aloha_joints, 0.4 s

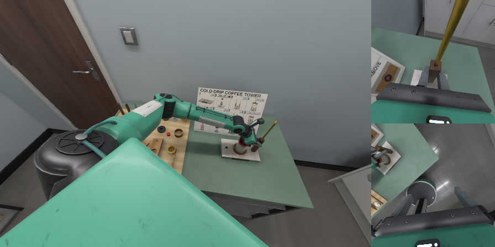R joints 108 64 -94 118 -77 97 -125, 487 -313 1148, 0 0 -100, 0 -100 0, 110. L joints 64 26 -90 83 68 -26 -1, 681 -35 851, 38 -67 -64, -87 -50 0, 21. Torso joints 685. Base. Head 38 49. Camera 117 47 1473, 51 41 -76, 62 -78 0
[1.110, 0.446, -1.563, 1.442, 1.186, -0.457, -0.013, 0.19, 1.891, 1.112, -1.635, 2.058, -1.341, 1.700, -2.185, 1.00, 0.685, 0.000, 0.000, 0.000, 0.668, 0.854]

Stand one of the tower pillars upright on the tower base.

[1.110, 0.444, -1.563, 1.442, 1.183, -0.459, -0.011, 0.32, 1.892, 1.113, -1.635, 2.059, -1.340, 1.700, -2.185, 1.00, 0.685, 0.000, 0.000, 0.000, 0.668, 0.854]
